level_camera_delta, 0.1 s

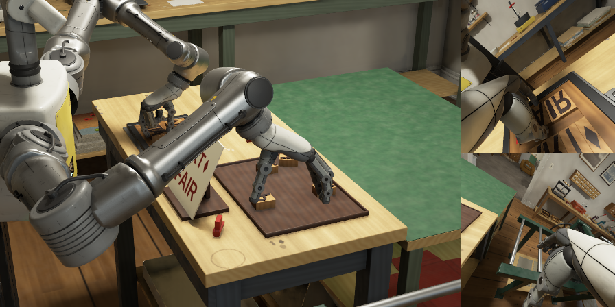R 99 661 1205, 0 100 0, 100 0 9, 104, tips 9 -10 133, 25 112 135, 7 113 135, -11 113 131. L -213 893 1997, 1 100 0, 92 -1 38, 29, tips 13 -19 134, 16 -79 135, 7 -48 68, -11 -47 60. Base. Camera 928, 0 44 90, 100 0 0

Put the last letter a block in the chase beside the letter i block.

R500500500 L500502500500500500485t500479496i502521495m500500500r500500500 B500500500
